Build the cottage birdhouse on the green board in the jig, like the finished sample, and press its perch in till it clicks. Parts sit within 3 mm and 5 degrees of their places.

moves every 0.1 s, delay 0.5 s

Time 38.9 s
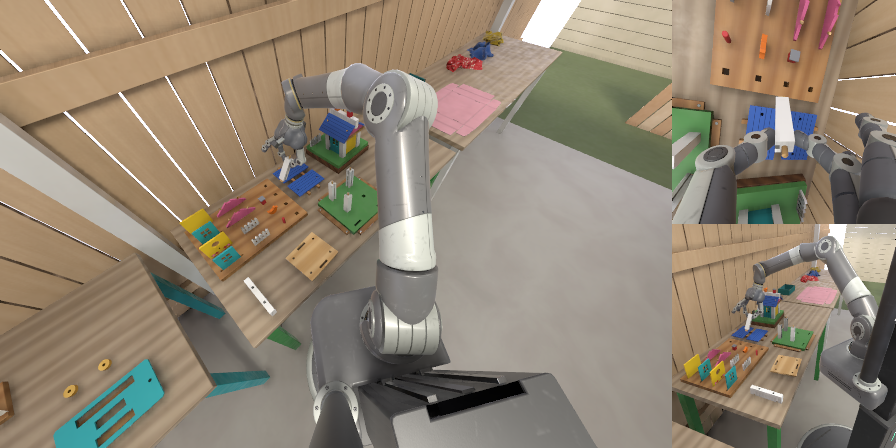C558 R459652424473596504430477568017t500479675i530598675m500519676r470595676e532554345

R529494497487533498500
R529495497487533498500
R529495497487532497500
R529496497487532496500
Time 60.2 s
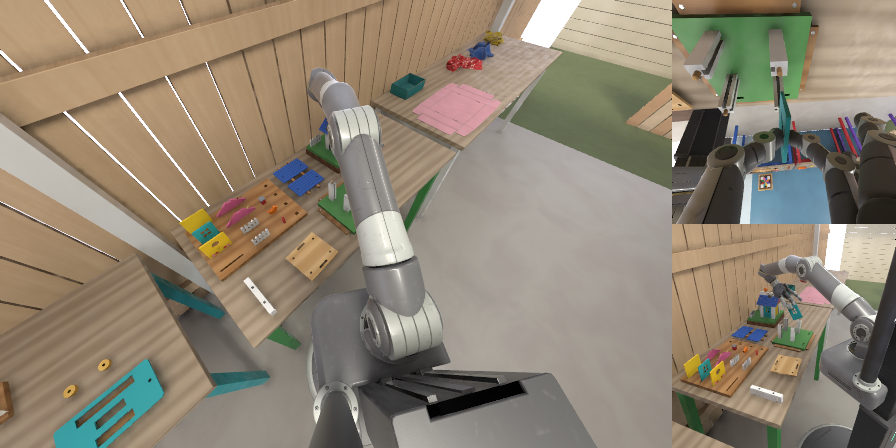C558 R526649423550578463571487569000t500489675i530599675m500512677r470595676e513574355

hold
hold
hold
hold
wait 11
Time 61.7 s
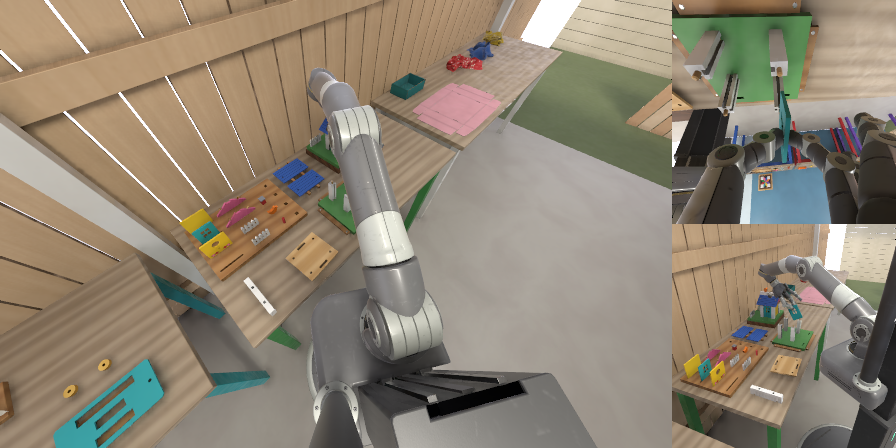C558 R526649423550578463571487569000t500489675i530599675m500512677r470595676e513574355

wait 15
R500496500
R500492500
R500493499
R501496499
R501497500
R500496500
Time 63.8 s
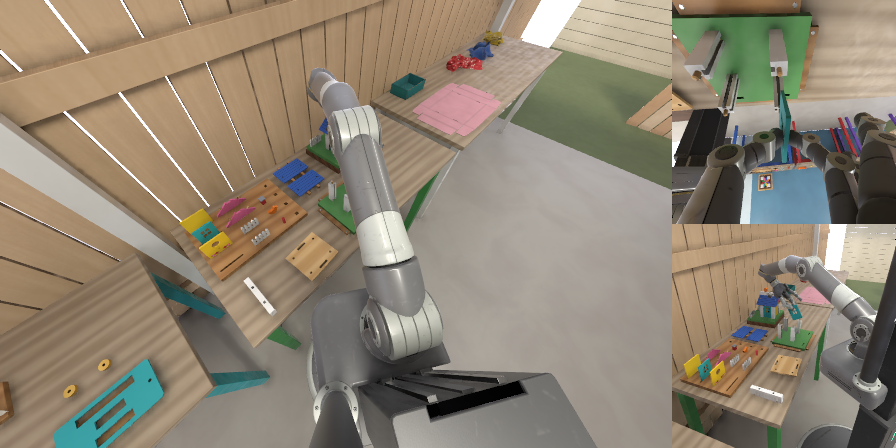C558 R526649423550578462571488569000t500489675i530599675m500512677r470595676e513574355

hold
R500499500
hold
hold
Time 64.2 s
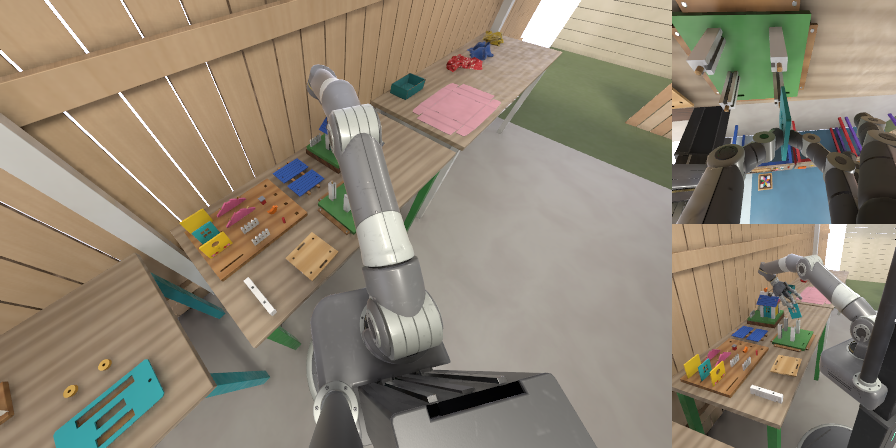C558 R526646423550578463571487569000t500489675i530599675m500512677r470595676e513573354

hold
hold
hold
hold
hold
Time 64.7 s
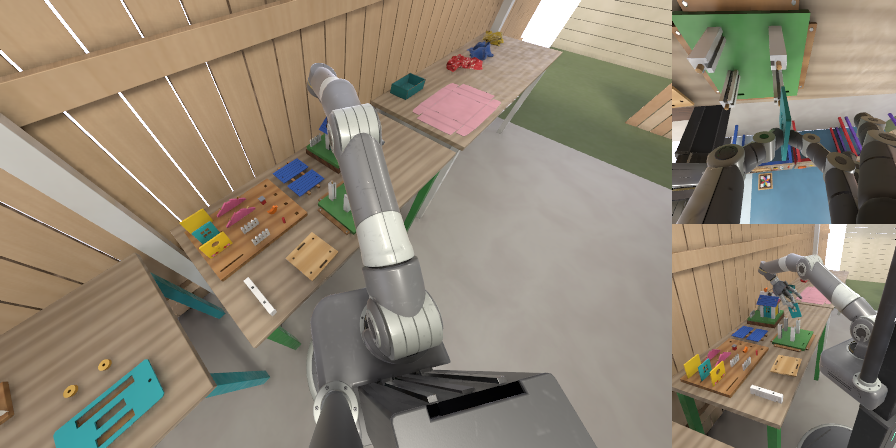C558 R526646423550578463571487569000t500489675i530599675m500512677r470595676e513573354

R500499500503499503500e511487496
R500499500506497508500
R501498499509496511500
R500499499510497513500
R499499499511497513500
R500499499510496513500
R500498499509496511500
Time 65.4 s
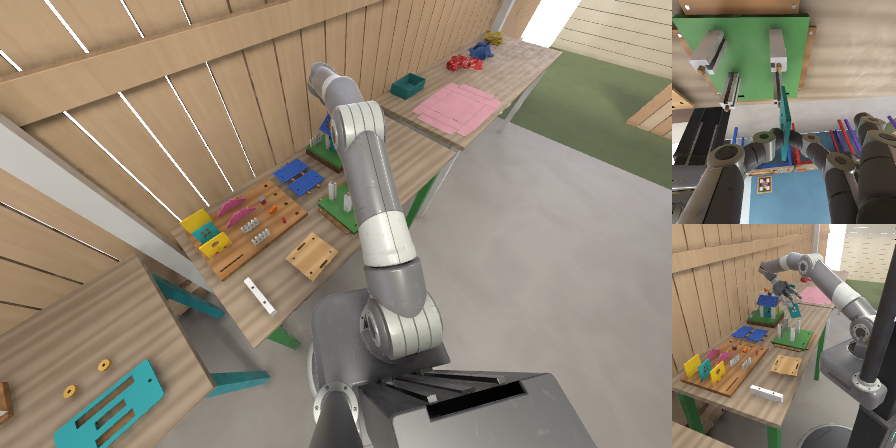C558 R526646423547582467570488570000t500489675i530599675m500512677r470595676e518568352

R500498500507498509500
R499499500504499505500
hold
hold
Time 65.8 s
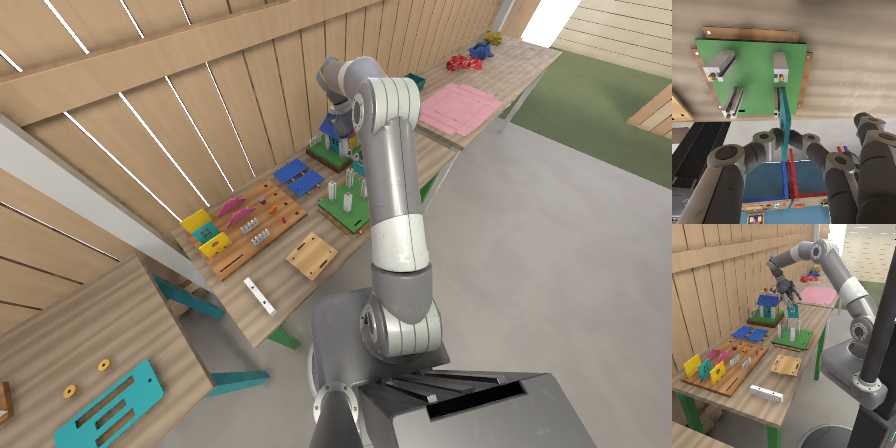C558 R525646423531593482568491573000t500489675i530599675m500512677r470595676e528553344

hold
hold
hold
hold
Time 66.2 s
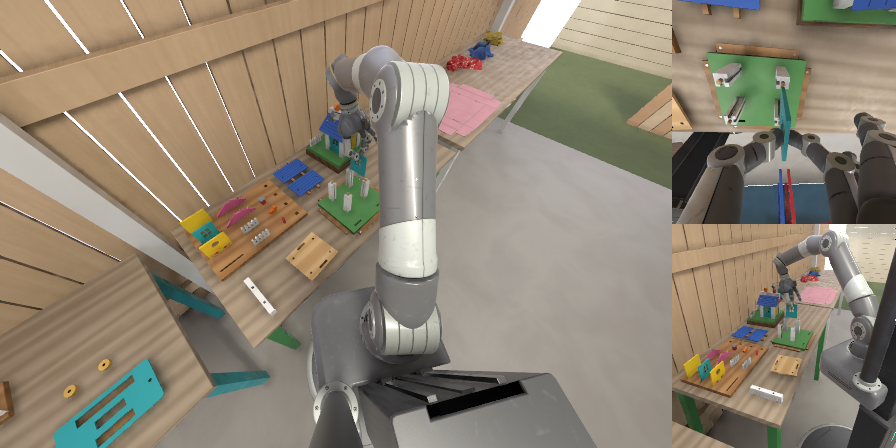C558 R525646423524596489567492574000t500489675i530599675m500512677r470595676e532548340

hold
hold
hold
R501502500499501500500
R501503501498501499500
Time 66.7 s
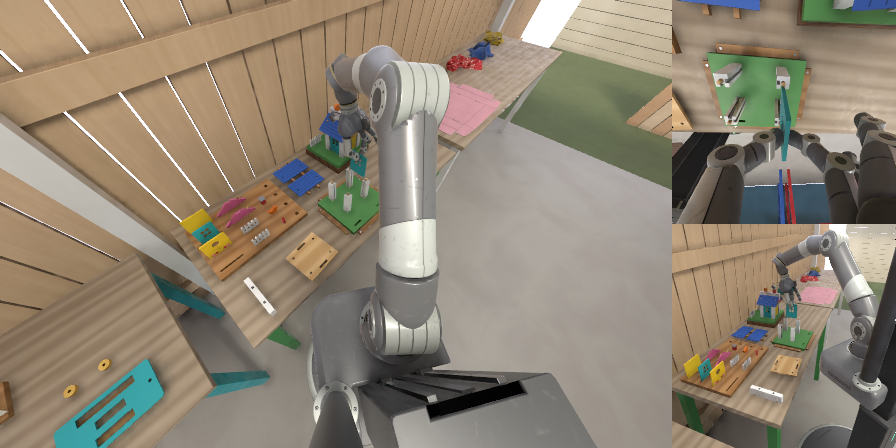C558 R525646423524596489567492574000t500489675i530599675m500512677r470595676e532548340

R500503501
R499503500
R500502499
R500502500t500525487m500459474
